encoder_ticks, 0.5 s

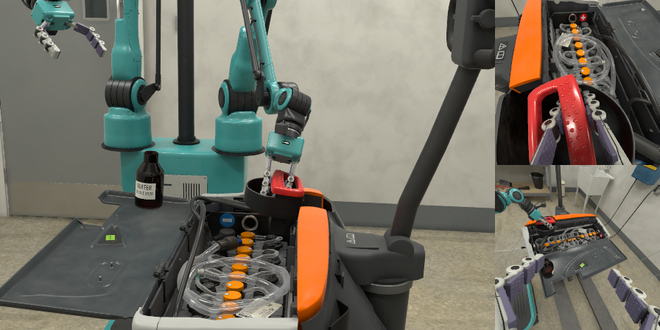R joints 17 -3 95 50 76 99, 535 -138 381, 45 63 -63, 83 -56 3, 116. L joints 23 27 145 27 60 152, 596 315 70, 62 -15 -77, -1 -98 19, 23. Torso joints 28. Camera 1949 372 502, -96 -8 -25, -9 100 2
2245,2015,3132,2611,2915,3178,116,2314,2350,3702,2352,2726,3780,23,28

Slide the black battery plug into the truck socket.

2245,2017,3133,2611,2915,3179,116,2331,2379,3717,2298,2640,3705,0,28
